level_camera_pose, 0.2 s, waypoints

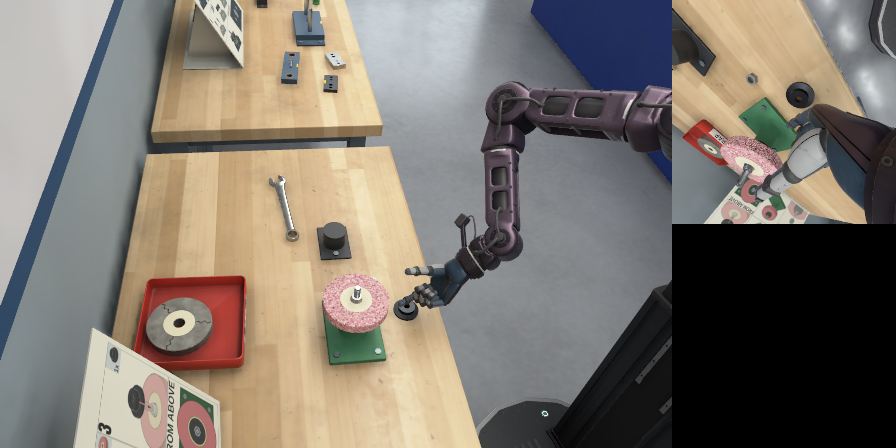R 176 839 672, -96 0 -29, 0 100 0, 61, tips 12 -11 103, 13 89 104, 5 37 63, -9 33 57, -18 32 53. Base. Camera 940, 4 71 71, 100 -5 0
R544710418404500471500600500061t500500500i500500500m500500500r500500500l500500500 B500500500

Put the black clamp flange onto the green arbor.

R544710418403501477503600492039t500516501i500488501l500501497
